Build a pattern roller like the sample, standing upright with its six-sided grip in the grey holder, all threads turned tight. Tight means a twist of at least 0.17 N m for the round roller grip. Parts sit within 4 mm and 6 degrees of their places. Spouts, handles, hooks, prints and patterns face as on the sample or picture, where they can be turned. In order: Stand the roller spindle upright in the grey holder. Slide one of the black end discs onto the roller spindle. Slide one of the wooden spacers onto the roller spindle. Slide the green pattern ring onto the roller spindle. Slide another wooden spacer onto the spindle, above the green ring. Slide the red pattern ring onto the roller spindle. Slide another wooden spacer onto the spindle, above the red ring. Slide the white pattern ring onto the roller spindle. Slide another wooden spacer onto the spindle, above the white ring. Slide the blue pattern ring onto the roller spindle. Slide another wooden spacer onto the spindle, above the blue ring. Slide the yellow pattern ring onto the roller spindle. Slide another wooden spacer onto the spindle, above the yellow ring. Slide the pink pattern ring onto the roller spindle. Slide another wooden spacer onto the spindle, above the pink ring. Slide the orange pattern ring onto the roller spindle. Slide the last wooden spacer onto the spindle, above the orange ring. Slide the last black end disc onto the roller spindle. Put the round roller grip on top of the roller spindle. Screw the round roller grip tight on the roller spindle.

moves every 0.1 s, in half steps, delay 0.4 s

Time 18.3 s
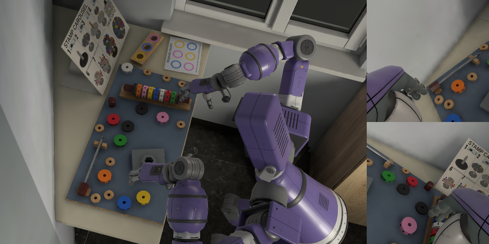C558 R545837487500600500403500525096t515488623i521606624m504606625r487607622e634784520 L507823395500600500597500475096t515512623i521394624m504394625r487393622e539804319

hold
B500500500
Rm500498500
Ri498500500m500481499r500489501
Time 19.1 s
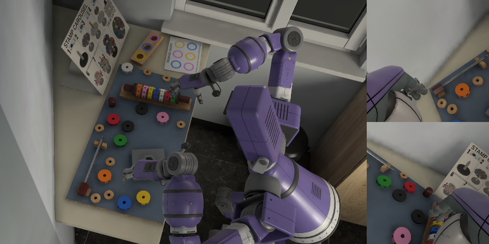C558 R539837490500600500402500522096t515488623i521606624m504601625r487604622e627784526 L503823397500600500598500478096t515512623i521394624m504394625r487393622e538804322

Rr501496479
Rm500499494r500499493
Rm500500495r500500495
R500500502
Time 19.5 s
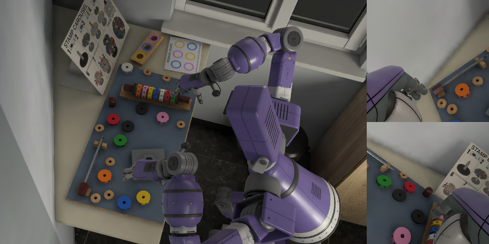C558 R539837490500600500402500522071t515488623i516604624m506544581r490540574e627784526 L503823397500600500598500478096t515512623i521394624m504394625r487393622e538804322

R500498508498504502500
R500494520495510503500
R499492533492516507500
R498490547490520508500
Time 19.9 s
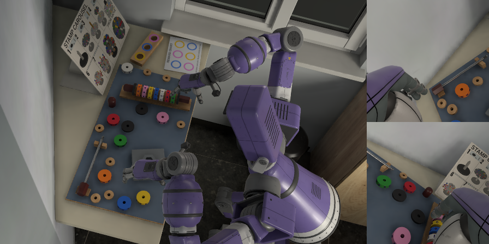C558 R539837490500600500402500522072t515488623i515605624m506544575r490540567e627784526 L503823397500600500598500478096t515512623i521394624m504394625r487393622e538804322

R500492557488526510500e529540518
R500496566483530511500e530550521
R499500569479532512500e528560522
R497508571477534511500e521574527
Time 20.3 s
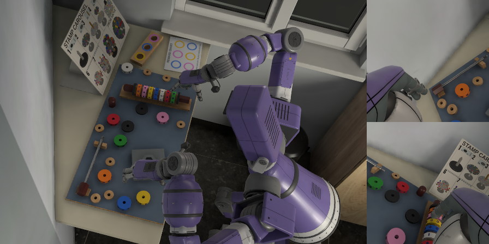C558 R539836496496600495405498531072t515488623i515605624m506544574r490540566e630789529 L503823397500600500598500478096t515512623i521394624m504394625r487393622e538804322

R494516568473536511500e511582527
R489526561472534508500e497588526
R481534551470532506500e480592524
R470542536472528504500e467586522
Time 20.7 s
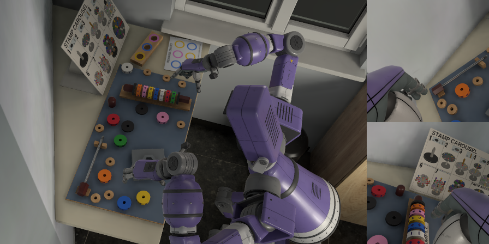C558 R538835509486597483415497552072t515488623i515606624m506544574r490540566e635802534 L503823397500600500598500478096t515512623i521394624m504394625r487393622e538804322

R457546519473524500500
R447546501476520499500e432578514
R438544485478516495500e418568509
R431532471487512495500e408546501
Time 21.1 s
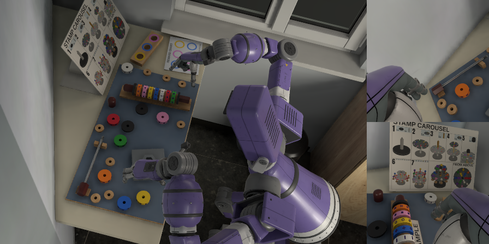C558 R533842519475591467428506569072t515488623i515606624m506544574r490540566e633820539 L503823397500600500598500478096t515512623i521394624m504394625r487393622e538804322

R424526455493510494500e395534494
R421516446497508495500e396516488
R425508441503506495500e399502484
R431496442509504496500e402486479
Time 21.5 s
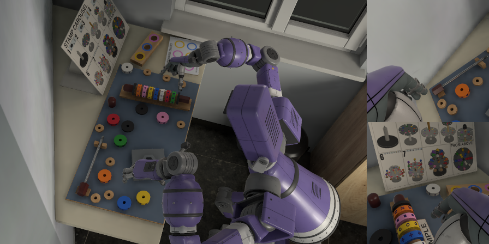C558 R521850517473586456437519575072t515488623i515606624m506544574r490540566e616834540 L503823397500600500598500478096t515512623i521394624m504394625r487393622e538805322

R436486443515504497500e407474474
R444480447516506499500e416466470
R453476453518506500500e429462470
R459474461520506502500e441460471
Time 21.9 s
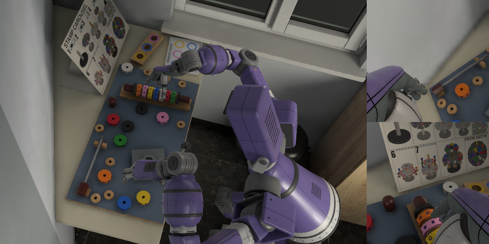C558 R506852505475588459441520578072t515488623i515606624m506544574r490540566e595835537 L503823397500600500598500478096t515512623i521394624m504394625r487393622e538805322

R466476468520504502500e453460473
R475476474516504503500e462464476
R483480482512504503500e473478482
R488484487510504502500e481480486
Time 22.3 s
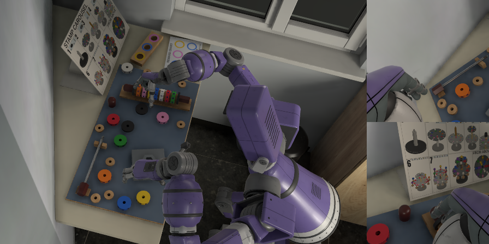C558 R496847496474592471445510583072t515488623i515606624m506544574r490540566e580827531 L503823397500600500598500478096t515512623i521394624m504394625r487393622e538805322

R493492492506502501500
R497498497
hold
hold
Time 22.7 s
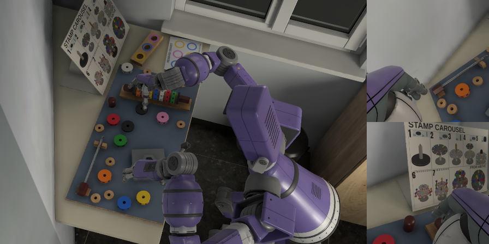C558 R492843492472594481447501585072t515488623i515606624m506544574r490540566e574822526 L503823397500600500598500478096t515512623i521394624m504394625r487393622e538804322

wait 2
Li499500500m500510500r500504501
Li497500500m500534493r500524499
Li495500500m501555471r501558481
Li495500500m502549457r502559455
Lm502527462r503538450
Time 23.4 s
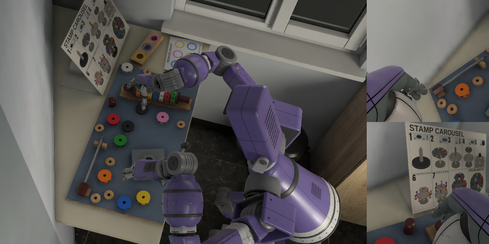C558 R491843492471594482447500585072t515488623i515606624m506544574r490540566e573821526 L503823397500600500598500478096t515512623i521394624m504394625r487393622e538804322

Lm501508480
Lm500502492
Lm500500495r500500495
Lm500500496r500499496
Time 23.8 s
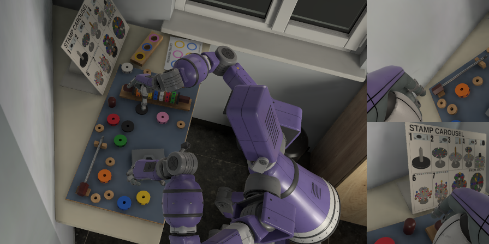C558 R491843492471594482447500585072t515488623i515606624m506544574r490540566e573821526 L503823397500600500598500478073t515512623i516395624m505453590r489457591e538804322

hold
hold
hold
hold
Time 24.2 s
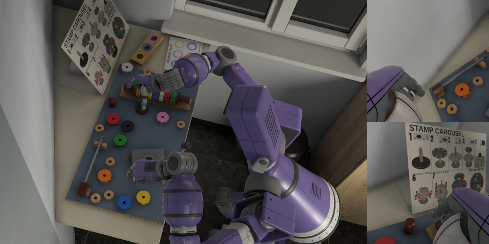C558 R491843492471594482447500585072t515488623i515606624m506544574r490540566e573821526 L503823397500600500598500478072t515512623i515395624m506457576r490461568e538804322

L489510504496500501500t500495502i500511502
L476522509491500502500t500489502i500517500
L455542519485500503500t500489501i500516496
L437558527478500506500t500489499i500512489
L426568531474500507500t500491496i501511484
L421570532472500506500t500490490i501510488e464508562
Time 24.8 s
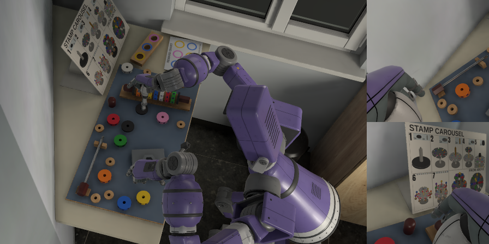C558 R491843492471594482447500585072t515488623i515606624m506544574r490540566e573821526 L502824397500600498598500478066t515510624i515401625m506457575r490460566e537805324

L419574534472500508500t500488483i501510493
L421572532472500508500t500490486i501510499
L419576534472500508500t501489491i501505499
L419574534472500508500t501490497i501505500
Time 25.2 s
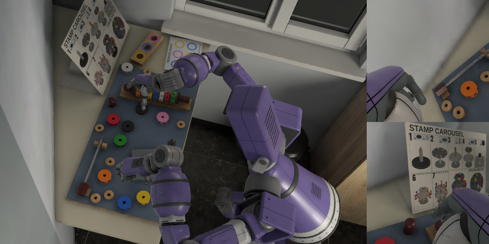C558 R491843492471594482447500585072t515488623i515606624m506544574r490540566e573821526 L489836402497598483598499478041t516495622i516421611m506457575r490460566e529807335

L419574534472500508500t501489499i500504500
L420572532474500509500t500497499i501506498m500500499r500500499e481526588
L421572532474500509500t500504500i500502500m500499500r500500499
L426564529476500509500t501500500r499500500
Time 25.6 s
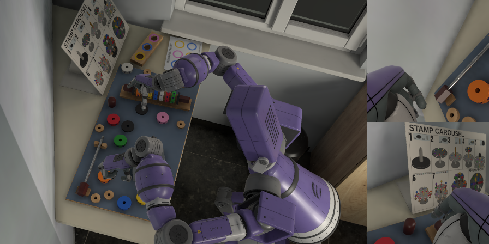C558 R491843492471594482447500585072t515488623i515606624m506544574r490540566e573821526 L472851408493593464598499479022t516481607i517431608m506457575r490460566e523811350

L442550522480500506500t501497501r500500501
L460532514489502506500
L480514508495502505500t500497499i501503499
Lt501490496i502511495m500500497r500500497
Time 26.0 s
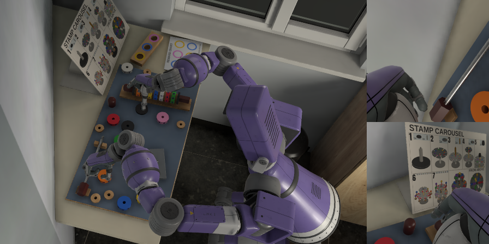C558 R491843492471594482447500585072t515488623i515606624m506544574r490540566e573821526 L456865413489584446598499479016t517477606i518435607m506456574r490460565e519818369

Lt500499500i500499500m500501500r500500499
L500500500500500500500i499496501
Lm500500502r500500502
Lr500500501
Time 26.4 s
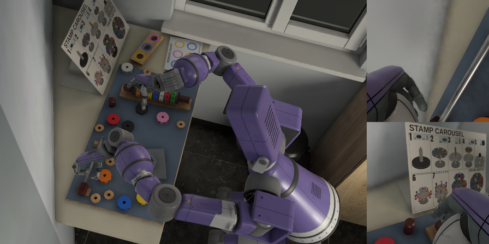C558 R491843492471594482447500585072t515488623i515606624m506544574r490540566e573821526 L449870416487579440598500479008t518470605i518438606m506456574r490460566e519821376

L500502500
L500514500
L500526500
L502534500
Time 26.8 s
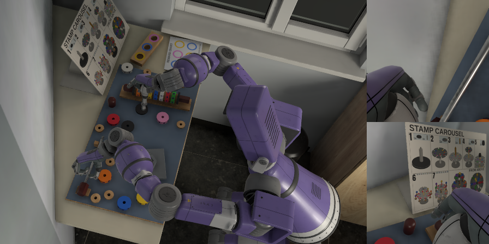C558 R491843492471594482447500585072t515488623i515606624m506544574r490540566e573821526 L449870416487579440598500479010t518471606i518435607m506457574r490460566e519821376

L502530500t500497500i500502501
L500522500t500495500i500504501
Li501505500
L500502500i501506500
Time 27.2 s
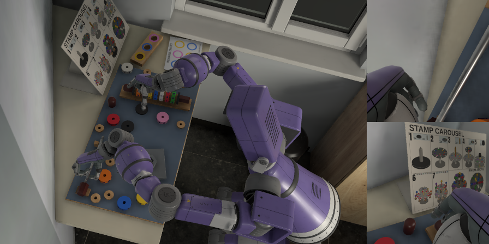C558 R491843492471594482447500585072t515488623i515606624m506544574r490540566e573821526 L449874416487579440598500479011t518471607i518434607m506456575r490460566e519824376

Li501506500
Lt500499500i500505500
Lt500498500i500506500
Lt500497500i501506500
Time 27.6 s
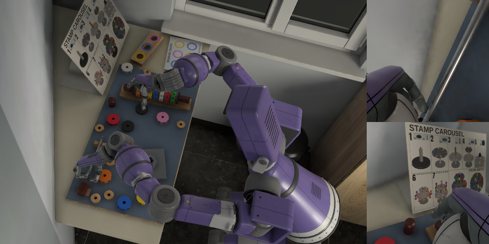C558 R491843492471594482447500585072t515488623i515606624m506544574r490540566e573821526 L449878416487579440598500479005t518467607i518438608m506456575r490460566e519825376

Lt500501499i500501499
Lt501498498i501503497m500500499r500500499
Lt501495497i501504496m500500497r500500497
Lt501494497i501505497
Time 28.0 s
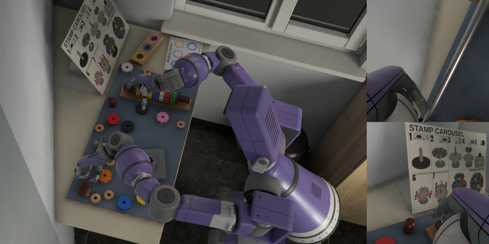C558 R491843492471594482447500585072t515488623i515606624m506544574r490540566e573821526 L449877416487579440598500479000t517466607i518444609m506456575r490460566e519825376

Lt500493497i501506497m500500497r500500497
Lt500495498i501505498
Lt500498499i500502499m500500501r500500501
Lt500501500i500499500
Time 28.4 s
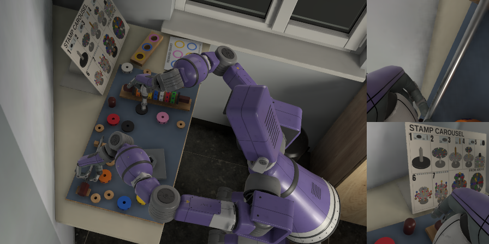C558 R491843492471594482447500585072t515488623i515606624m506544574r490540566e573821526 L449877416487579440598500479000t518466606i519445608m506456572r490460564e519825376

Lt500502500i500498500
Lt500503500
Lt500503500i500497500
Lt500504500i499494499
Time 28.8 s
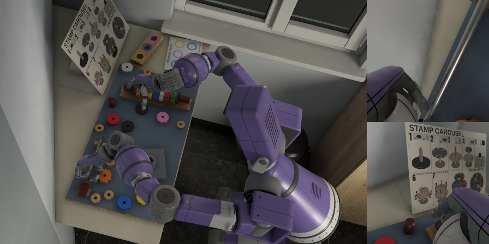C558 R491843492471594482447500585072t515488623i515606624m506544574r490540566e573821526 L449877416487579440598500479000t518466606i519445608m506456572r490460563e519825376

Lt500502500i499494499m500500501r500500501
Lt499500500i499496500r500500502
Lt500499500m500500501
Lm500500501
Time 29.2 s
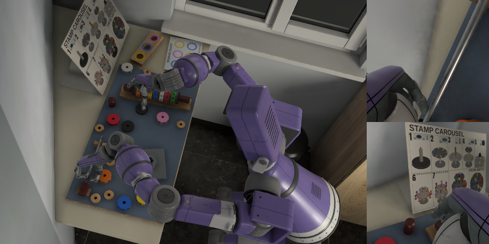C558 R491843492471594482447500585072t515488623i515606624m506544574r490540566e573821526 L449877416487579440598500479006t518470606i519441608m506456572r490460564e519825376

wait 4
L500502500
L500504500t500497500i500503500
Lt500495500i500505500
hold
Li501505500
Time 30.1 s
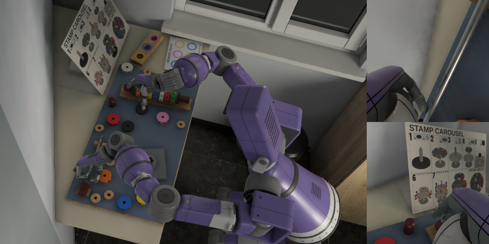C558 R491843492471594482447500585072t515488623i515606624m506544574r490540566e573821526 L449878416487579440598500479008t518470606i518437608m506456574r490460566e519825376

Lt500498500i501505500
Li501505500
Lt500501499i500501498
Lt500498498i500503497m500500498r500500498
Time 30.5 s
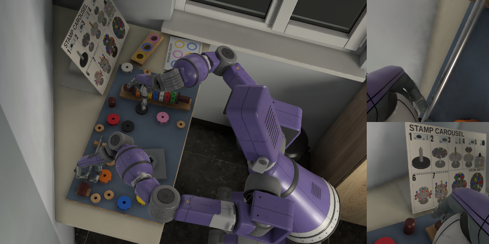C558 R491843492471594482447500585072t515488623i515606624m506544574r490540566e573821526 L449878416487579440598500479001t518465606i518442608m506456574r490460566e519826376

Lt501495497i501505496m500500497r500500497
Li501504498m500500497
Lt501494498i501506498m500500497r500500497
Lm500500497r500500497
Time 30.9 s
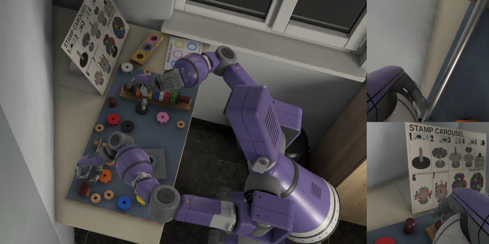C558 R491843492471594482447500585072t515488623i515606624m506544574r490540566e573821526 L449878416487579440598500479001t518466606i519444607m506456574r490460565e519826376

Lm500500497
Lm500500497r500500497
hold
Lm500500497r500499497
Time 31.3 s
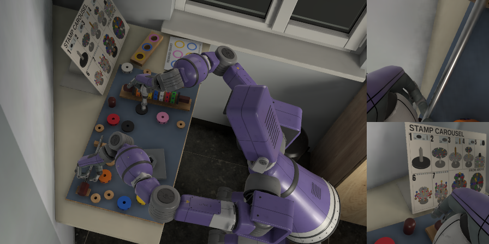C558 R491843492471594482447500585072t515488623i515606624m506544574r490540566e573821526 L449878416487579440598500479000t518465606i519445608m506456569r490460561e519826376

hold
Lm500500497
Lm500499498r500499499
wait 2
L500488500507502495500r500499499
L502476498514506491500
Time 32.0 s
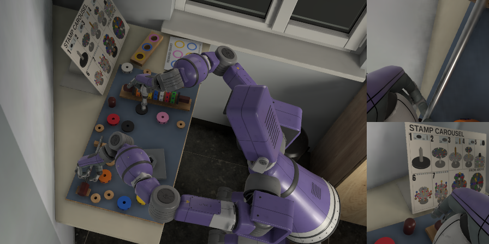C558 R491843492471594482447500585072t515488623i515606624m506544574r490540566e573821526 L449878416487579440598500479000t518465606i519445608m506456563r490458557e519826376

L508462500521510486500e499472459
L520460504528512482500e498472453
L533462509531512478500e502480445
L544470514531512478500e504488444
L550472515533514478500
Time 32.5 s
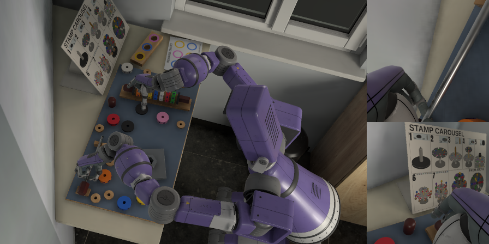C558 R491843492471594482447500585072t515488623i515606624m506544574r490540566e573821526 L450875416488583445597498476000t518465606i519445608m506455563r490457556e519823371

L553476518533514478500
L552476517531512478500
L552476517531512478500
L550478515531512478500
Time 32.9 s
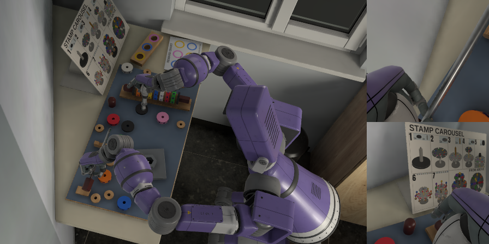C558 R491843492471594482447500585072t515488623i515606624m506544574r490540566e573821526 L457868419497594465594491466000t518465606i519445608m506455563r490457556e520820360

L550478515531514478500
L550478517531514480500
L552478517533514478500
L552480517531512478500e509516467
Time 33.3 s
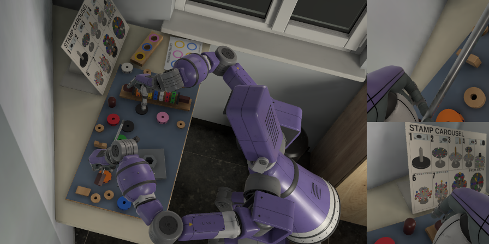C558 R491843492471594482447500585072t515488623i515606624m506544574r490540566e573821526 L468863423509599487588486455000t518465606i519445608m506455563r490457556e521821351

L550478517531512478500e508516471
L550478517531514478500e507520475
L550480517531514478500e510526473
L549480519533514478500
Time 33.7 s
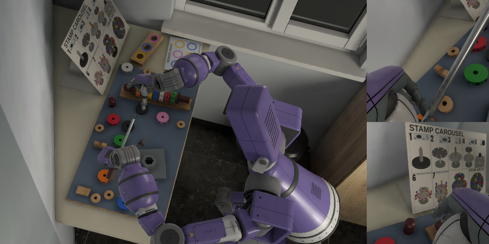C558 R491843492471594482447500585072t515488623i515606624m506544574r490540566e573821526 L479859428523597508581486443000t518465606i519445608m506455563r490457556e523825344

L549480519533512478500
L552486517531514478500
L552492517531514478500
L547502518531514480500
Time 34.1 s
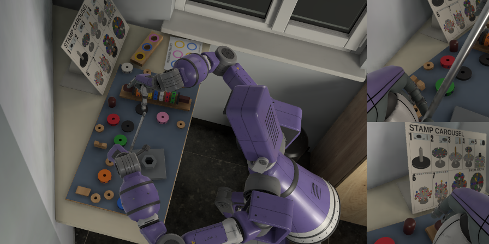C558 R491843492471594482447500585072t515488623i515606624m506544574r490540566e573821526 L491854432540588528572489432000t518465606i519445608m506455563r490457556e524829339

L543510517528512482500
L536514514524510485500
L528516510519506488500
L515510505510504492500
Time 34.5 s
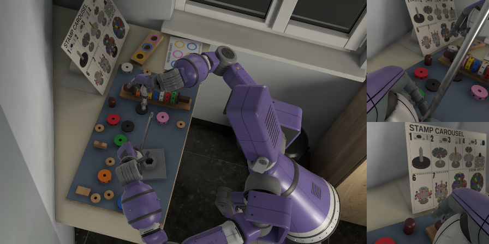C558 R491843492471594482447500585072t515488623i515606624m506544574r490540566e573821526 L501851436553575540565494425000t518465606i519445608m506455563r490457556e526838335

hold
hold
L500500500500500500500
hold
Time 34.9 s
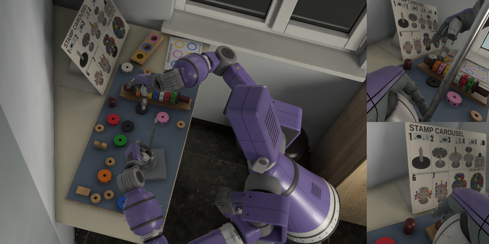C558 R491843492471594482447500585072t515488623i515606624m506544574r490540566e573821526 L508854439563562547560500420000t518465606i519445608m506455563r490457556e528845334

L498506500504500499500
L498510498507500495500
L497514497509500494500
L497512497509500494500
